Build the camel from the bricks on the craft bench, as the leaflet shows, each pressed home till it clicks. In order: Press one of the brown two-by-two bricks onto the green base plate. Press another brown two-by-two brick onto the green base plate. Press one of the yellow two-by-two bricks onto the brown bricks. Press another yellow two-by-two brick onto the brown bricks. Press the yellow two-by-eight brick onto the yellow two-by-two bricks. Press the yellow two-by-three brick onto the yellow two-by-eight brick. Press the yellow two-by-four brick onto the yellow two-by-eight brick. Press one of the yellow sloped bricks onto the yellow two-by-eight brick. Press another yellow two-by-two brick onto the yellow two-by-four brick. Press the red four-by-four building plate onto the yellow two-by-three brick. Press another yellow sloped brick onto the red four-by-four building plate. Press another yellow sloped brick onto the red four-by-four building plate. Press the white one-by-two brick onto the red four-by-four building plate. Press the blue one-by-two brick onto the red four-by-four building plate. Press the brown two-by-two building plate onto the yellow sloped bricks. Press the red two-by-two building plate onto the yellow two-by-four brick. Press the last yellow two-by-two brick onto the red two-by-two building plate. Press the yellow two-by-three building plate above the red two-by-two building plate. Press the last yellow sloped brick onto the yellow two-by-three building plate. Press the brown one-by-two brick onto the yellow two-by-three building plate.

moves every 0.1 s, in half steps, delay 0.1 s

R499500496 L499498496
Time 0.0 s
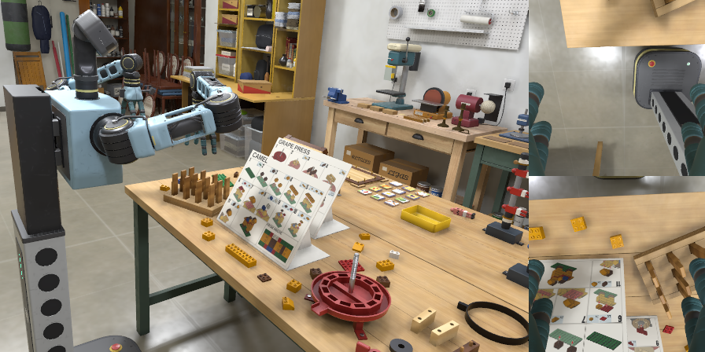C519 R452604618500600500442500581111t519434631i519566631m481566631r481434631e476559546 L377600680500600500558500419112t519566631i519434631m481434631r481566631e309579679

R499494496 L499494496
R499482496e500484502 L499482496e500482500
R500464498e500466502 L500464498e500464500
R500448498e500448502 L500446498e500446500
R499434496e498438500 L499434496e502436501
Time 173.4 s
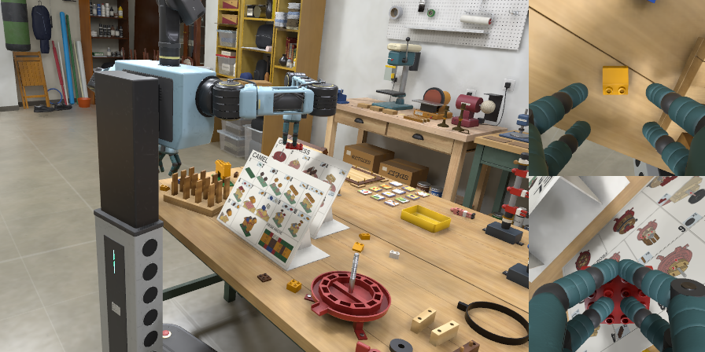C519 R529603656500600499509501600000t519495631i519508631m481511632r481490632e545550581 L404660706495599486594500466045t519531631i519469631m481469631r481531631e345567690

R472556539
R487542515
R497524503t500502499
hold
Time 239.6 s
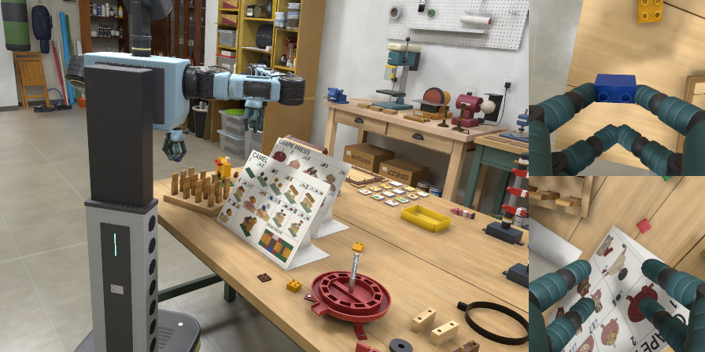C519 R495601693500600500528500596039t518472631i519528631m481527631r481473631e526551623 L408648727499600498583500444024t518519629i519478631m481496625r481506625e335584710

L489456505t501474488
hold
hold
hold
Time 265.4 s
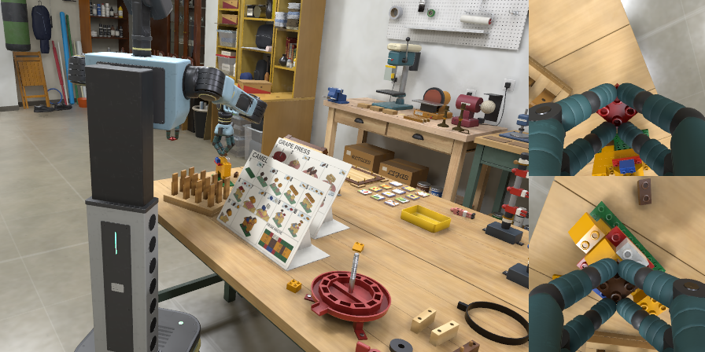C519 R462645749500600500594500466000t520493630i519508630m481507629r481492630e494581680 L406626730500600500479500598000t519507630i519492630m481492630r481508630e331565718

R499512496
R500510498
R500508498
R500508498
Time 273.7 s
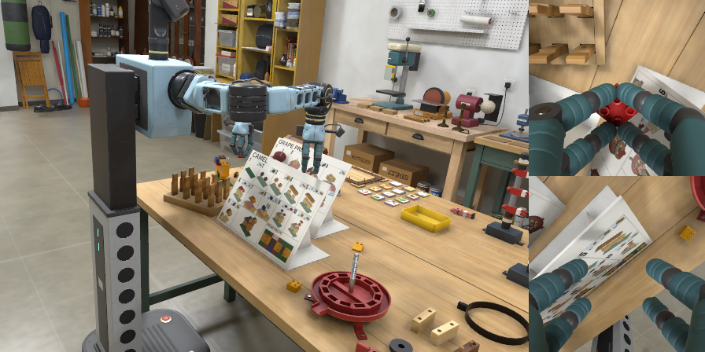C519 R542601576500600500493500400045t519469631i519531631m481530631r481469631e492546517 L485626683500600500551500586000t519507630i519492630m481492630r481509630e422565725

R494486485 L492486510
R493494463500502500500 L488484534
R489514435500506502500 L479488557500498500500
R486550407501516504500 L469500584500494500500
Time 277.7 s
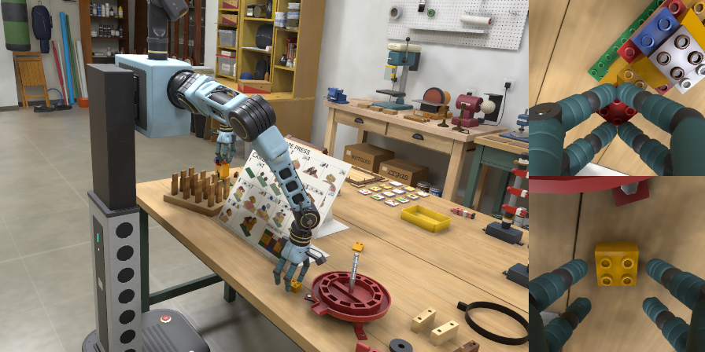C519 R531675531489599508440500420045t519469631i519531631m481531631r481469631e496556520 L466650734502600500544499590000t520507630i519492630m481492630r481509630e393570735

L496516501
L496522501
hold
hold
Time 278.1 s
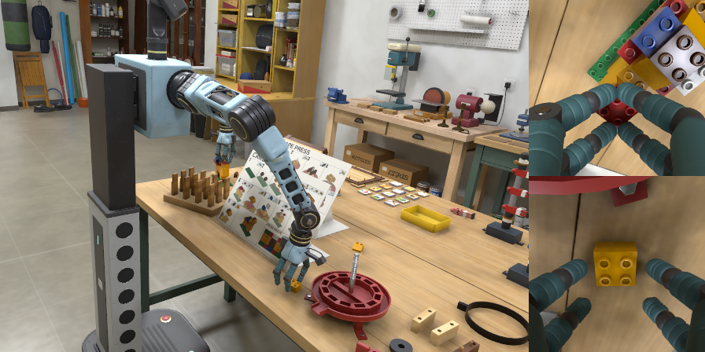C519 R531675530489599508440500420045t519469631i519531631m481531631r481469631e496556520 L466651734502600501544499590000t520507630i519492630m481492630r481509630e393570735

hold
Rt500506500i500494500m500494500r500506500 L496508501t499490495
Rt500512500i500488500m500488500r500512500 L496502501t499495497i500510494m500510495r500489494
Rt500512500i500488500m500488500r500512500 L496500501t499506500i500497499m500497499r500502499
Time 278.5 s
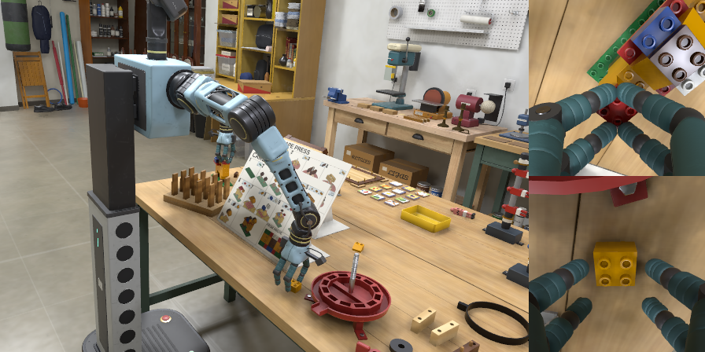C519 R531675530489599508440500420040t519472631i519529631m481528631r481471631e496556520 L466651734502600501544499590000t520507630i519492630m481492629r481509630e393570735

Rt500503500i500497500m500498500r500503500 Lt499513501i500488501m500488501r500511501
Rt500508497i500486496m500488496r500513496 L496496501t499515502i500486502m500486502r500513502
Rt500519492i500470486m500474488r500527487 L498492499i500487502r500512502
R498492499t500528486i500458475m500461477r500539476 L498486499t500504501i500494501m500494501r500506501
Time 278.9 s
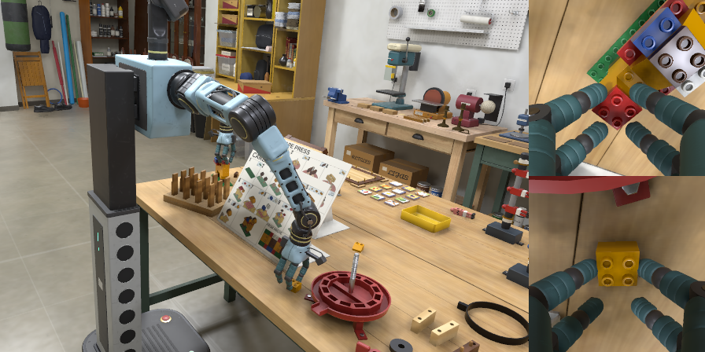C519 R531675531489599508440500420027t519479631i519522631m481517630r481483630e496556520 L466651735501600500544499590021t519519631i519482631m481483630r481518631e393570735

R498480500m500470481r500530480 L496482499r500502500
R499448504t500529486i500457474m500476484r500524484 L492472502500496500500
R496412509500498500500e458450471 L484460502500490500500
R493376524500484500500e440440463 L472456503500478500500
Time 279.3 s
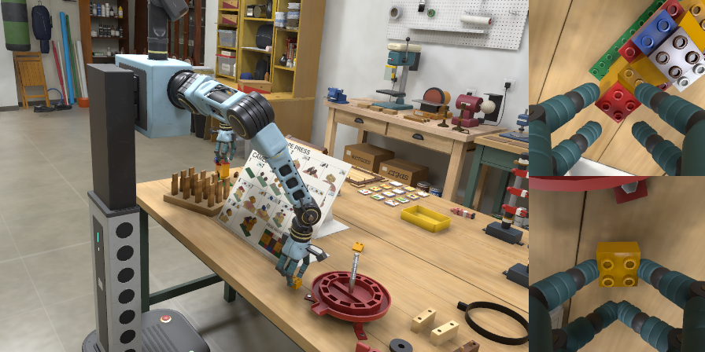C519 R531670531489599508440500420024t519481630i519522631m481505625r481495625e494554519 L466648734501600500543499590027t519522631i519479631m481479631r481521631e392569735

R491354541500464500500e432436465 L458460504500466500500
R488350562500438498500 L444470505500452500500
R486360579500416498500t500527487i500458475m500477485r500523485 L436480507498442500500
R485380592500402498500 L432494508498432500500
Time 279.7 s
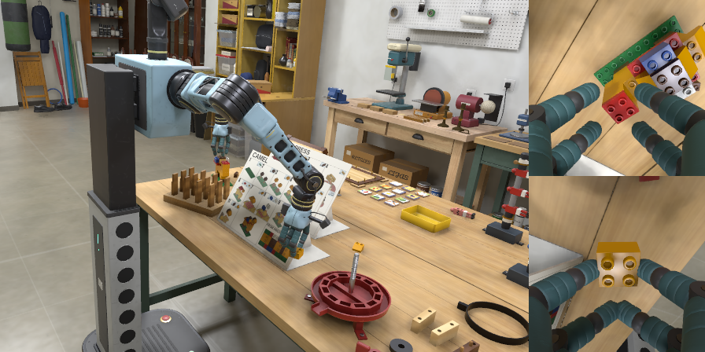C519 R530648538488599506458500409024t519481630i519522631m481505625r481496625e484544513 L459642735502600501524499597027t519522631i519479631m481479631r481521631e386566737

R484398598500394498500 L432506506498428500500
R484416598500392500500 L433514506499426502500
R484428598500392500500t500526488i500459476m500478485r500522485 L437518505500424502500
R484438598502392500500 L439522504500424502500e453490495
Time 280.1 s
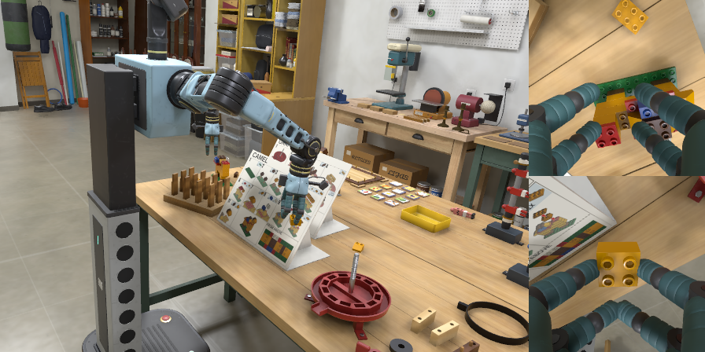C519 R528632553489599498514500401024t519481630i519522631m481506626r481496626e481540512 L449642736501600501485500599027t519522631i519479631m481479631r481521631e376565736

R484444596501392498500 L439524504500424500500
R484448594501394498500 L437528505498424500500
R483450592502394500500 L439532504498424500500
R485454590502394500500m500478486r500521486 L441542504498428500500
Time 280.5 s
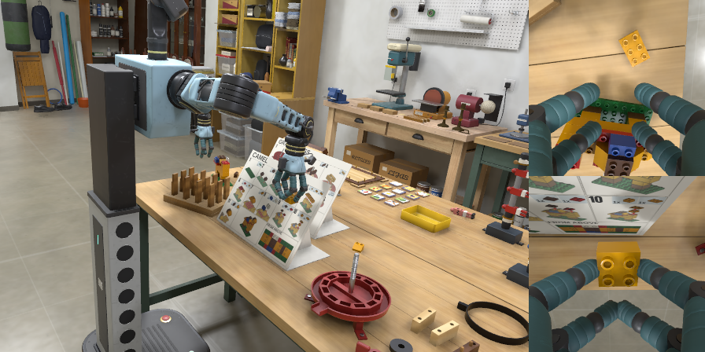C519 R526623568493599493568500426024t519481630i519522631m481506626r481496626e486542514 L439647737500600501445500584027t519522631i519479631m481479631r481521631e368564735

R484456588504394499500 L448548504500434500500
R486460588504394499500 L456552504500444500500
R486460586504396499500 L466552502500456500500
R486462586502396501500 L476548502500472500500
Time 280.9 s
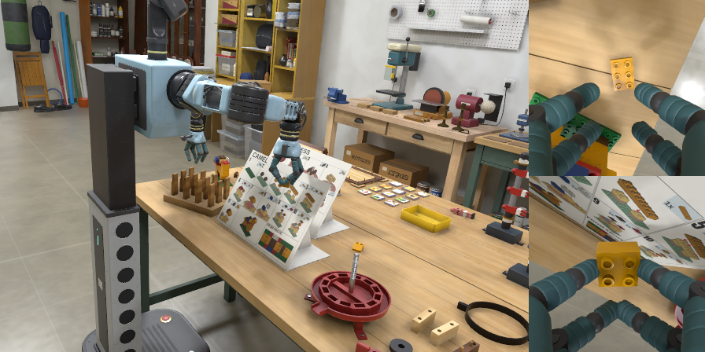C519 R524616583498600491597500477024t519481630i519522631m481506626r481496626e493547518 L431654738500600500419500559027t519522631i519479631m481479631r481521631e363564734

R486462586502394501500 L485542499
R486464586502394501500 L492528500500494500500
R486466586504394501500
R486466586504394501500e554530563
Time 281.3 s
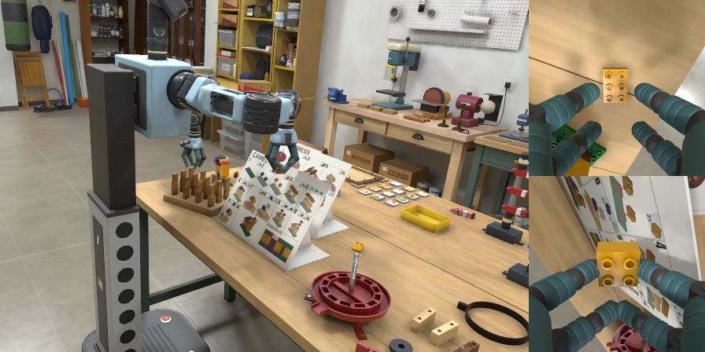C519 R522610597502600493594500535024t519481630i519522631m481506626r481496626e502554525 L429661738500600500414500551027t519522631i519479631m481479631r481521631e363566734

R486468586502394501500e554526569
R486468588502394501500e551526576 Le504500501
R486470590502394501500e548526581
R485472590501396504500 L500500498
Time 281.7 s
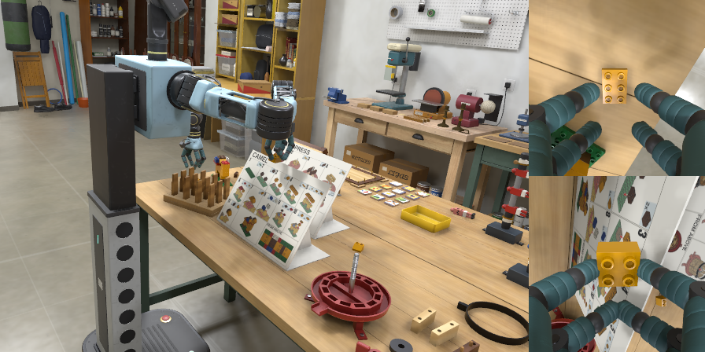C519 R520605611505600496558500581024t519481630i519522631m481506626r481496626e510559536 L429661738500600500414500551027t519522631i519479631m481479631r481521631e363566734

R485474592501394504500
R484476594501394504500
R484476596502394501500
R483480601500394502500e528500600
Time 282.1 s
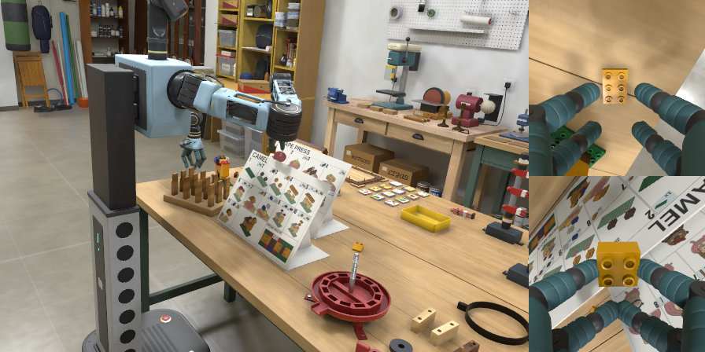C519 R518601626503600499503501600024t519481630i519522631m481506626r481496626e517563550 L429661738500600500414500551027t519522631i519479631m481479631r481521631e364566734

R483482603500394502500e523484606
R483488609500394502500e518478609
R482494613500394502500
R482506622500394502500t499525489i501459476
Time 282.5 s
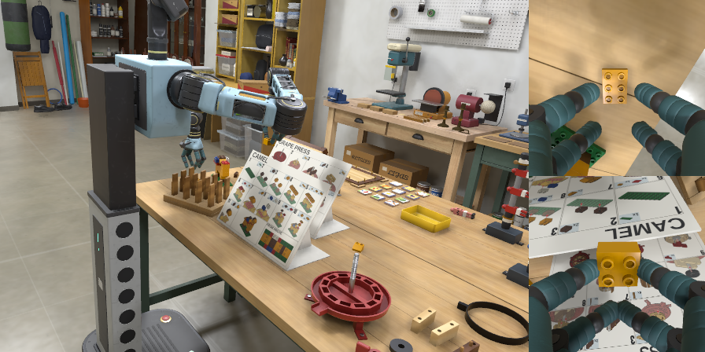C519 R516598644502600500447501585024t519481630i519522631m481506626r481496626e522562567 L429661738500600500414500551027t519522631i519479631m481479631r481521631e364566734

R481520626500394502500
R480546630500394500500
R480572630500400500500
R481602609500424500500
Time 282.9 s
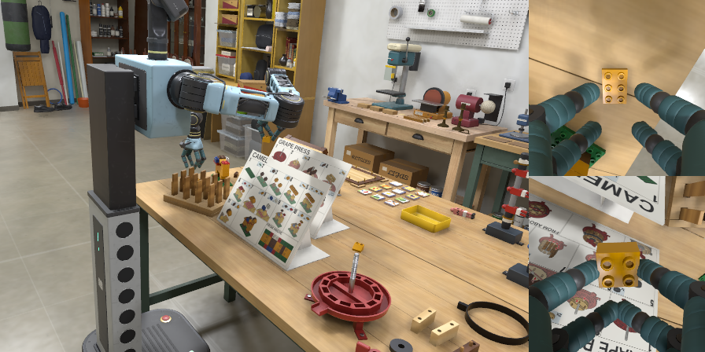C519 R513602664500600500409500541024t518481630i519522631m481506626r481496626e521561587 L429661738500600500414500551027t519522631i519479631m481479631r481521631e363566734

R487620583502452500500
R491614549
R497594523
R499560506503498497500
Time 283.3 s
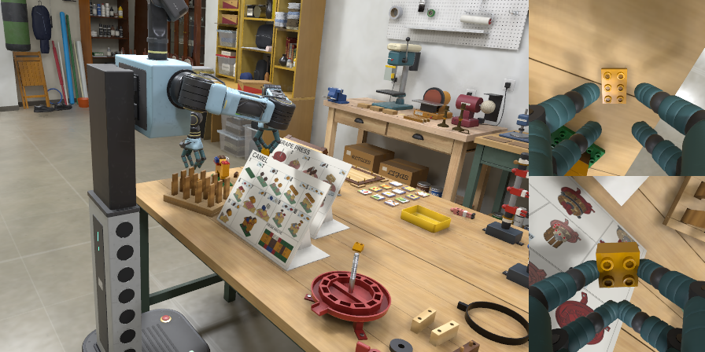C519 R511620678499600499401500514024t518481630i519522631m481506626r481496626e516567601 L429661738500600500414500551027t519522631i519479631m481479631r481521631e363566734

hold
hold
hold
R499502496500500500500
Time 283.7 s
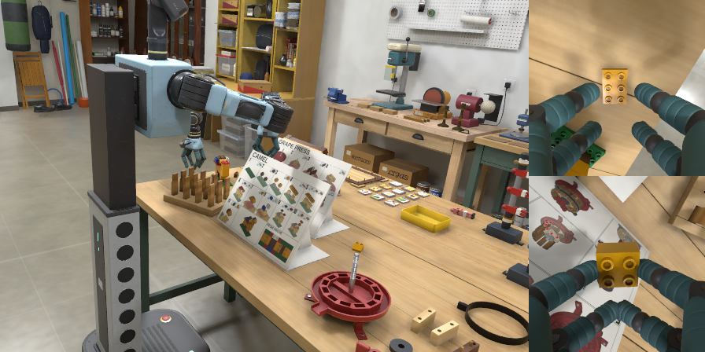C519 R511626679500600500401500514024t518481630i519522631m481506626r481496626e514570602 L429661738500600500414500551027t519522631i519479631m481479631r481521631e363566734

hold
hold
hold
R501498494 L501498496
hold
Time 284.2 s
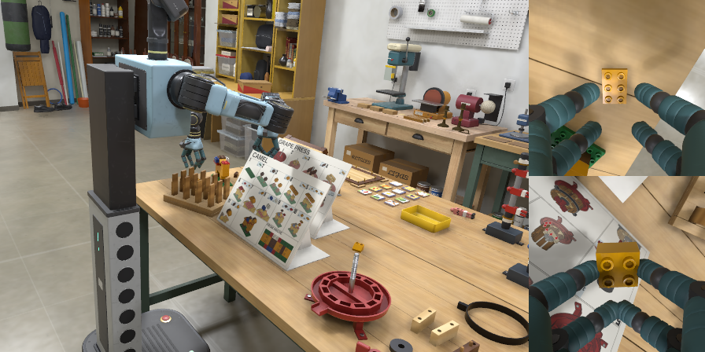C519 R511626679500600500401500514024t518481630i519522631m481506626r481496626e514570602 L429661738500600500414500551027t519522631i519479631m481479631r481521631e363566734

R501500494 L501496496
L501496496
hold
hold
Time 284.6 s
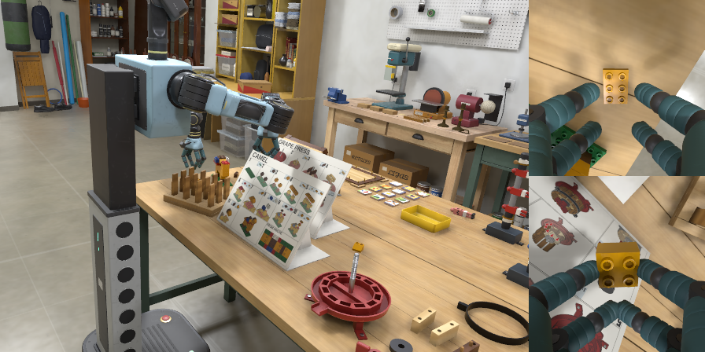C519 R511626678500600500401500514024t518481630i519522631m481506626r481496626e514571601 L429661738500600500414500551027t519522631i519479631m481479631r481521631e363566734

R499498496 L502522501i500499500m500499500r500501500
L505546505
L506560507
L505562505
L502552501
